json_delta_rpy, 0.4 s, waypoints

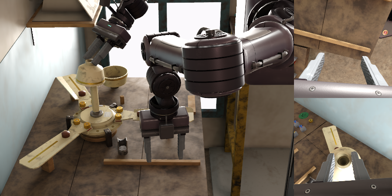R 542 -96 252, 58 58 -58, 71 -71 0, 30. L 323 215 142, 0 0 -100, -98 -18 0, 67. Base. Camera 290 1168 861, 6 -86 -50, -100 -6 -3

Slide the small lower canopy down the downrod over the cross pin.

{"right": {"position": {"x": -0.3, "y": 0.2, "z": -70.8}, "rotation": {"roll": -5.6, "pitch": 5.5, "yaw": -0.2}, "grip": 0.17}, "left": {"position": {"x": 0.0, "y": 0.1, "z": 0.0}}}
